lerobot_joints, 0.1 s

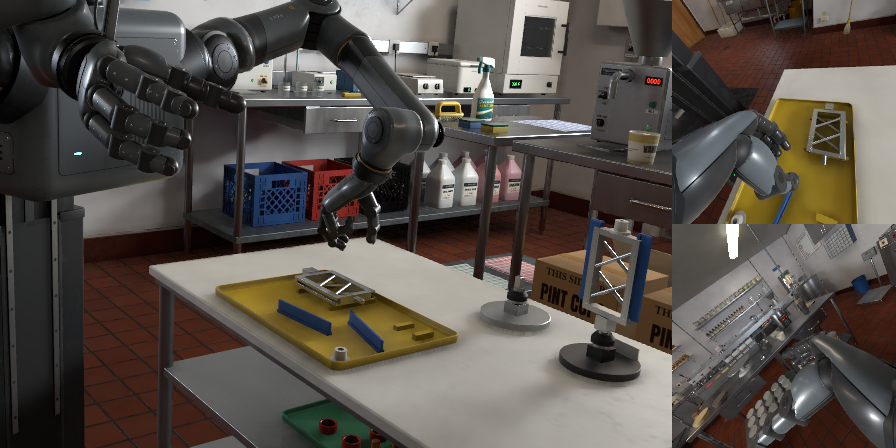R joints -2 82 26 144 -146 80 -32, 511 -281 448, 91 32 -26, 32 -95 -4, 96, tips 17 -13 122, 29 106 123, 6 107 125, -18 107 121. L joints 9 108 -33 120 -80 89 47, 282 400 163, 13 35 -93, 94 27 23, 34, tips 17 -22 123, 26 -72 125, 6 -72 124, -13 -40 67. Torso joints 659. Base. Camera 940 -792 528, -49 84 -25, 85 52 7
{"right_j1.pos": -1.7, "right_j2.pos": 81.6, "right_j3.pos": 25.9, "right_j4.pos": 143.8, "right_j5.pos": -146.0, "right_j6.pos": 79.6, "right_j7.pos": -32.5, "right_grip.pos": 100, "right_thumb_x.pos": 16.8, "right_thumb_y.pos": -12.7, "right_thumb_z.pos": 121.9, "right_index_x.pos": 29.1, "right_index_y.pos": 106.0, "right_index_z.pos": 123.5, "right_middle_x.pos": 5.6, "right_middle_y.pos": 107.0, "right_middle_z.pos": 124.6, "right_ring_x.pos": -18.0, "right_ring_y.pos": 106.8, "right_ring_z.pos": 121.1, "left_j1.pos": 9.0, "left_j2.pos": 108.3, "left_j3.pos": -32.7, "left_j4.pos": 120.3, "left_j5.pos": -79.9, "left_j6.pos": 88.5, "left_j7.pos": 47.0, "left_grip.pos": 35, "left_thumb_x.pos": 16.8, "left_thumb_y.pos": -21.6, "left_thumb_z.pos": 123.3, "left_index_x.pos": 25.8, "left_index_y.pos": -71.7, "left_index_z.pos": 124.5, "left_middle_x.pos": 5.6, "left_middle_y.pos": -72.1, "left_middle_z.pos": 124.4, "left_ring_x.pos": -13.1, "left_ring_y.pos": -40.3, "left_ring_z.pos": 66.9, "t1.pos": 659.2, "forward.pos": 0.0, "left.pos": 0.0, "turn_left.pos": 0.0}

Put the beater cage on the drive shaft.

{"right_j1.pos": -1.7, "right_j2.pos": 81.6, "right_j3.pos": 26.0, "right_j4.pos": 143.9, "right_j5.pos": -146.0, "right_j6.pos": 79.6, "right_j7.pos": -32.5, "right_grip.pos": 100, "right_thumb_x.pos": 16.8, "right_thumb_y.pos": -12.7, "right_thumb_z.pos": 121.9, "right_index_x.pos": 29.1, "right_index_y.pos": 105.9, "right_index_z.pos": 123.5, "right_middle_x.pos": 5.6, "right_middle_y.pos": 107.0, "right_middle_z.pos": 124.6, "right_ring_x.pos": -18.0, "right_ring_y.pos": 106.8, "right_ring_z.pos": 121.1, "left_j1.pos": 5.5, "left_j2.pos": 113.2, "left_j3.pos": -35.9, "left_j4.pos": 118.1, "left_j5.pos": -72.2, "left_j6.pos": 81.6, "left_j7.pos": 46.4, "left_grip.pos": 35, "left_thumb_x.pos": 17.0, "left_thumb_y.pos": -21.7, "left_thumb_z.pos": 123.7, "left_index_x.pos": 25.7, "left_index_y.pos": -71.8, "left_index_z.pos": 124.2, "left_middle_x.pos": 5.6, "left_middle_y.pos": -71.6, "left_middle_z.pos": 124.6, "left_ring_x.pos": -13.1, "left_ring_y.pos": -40.3, "left_ring_z.pos": 67.2, "t1.pos": 659.2, "forward.pos": 0.0, "left.pos": 0.0, "turn_left.pos": 0.0}
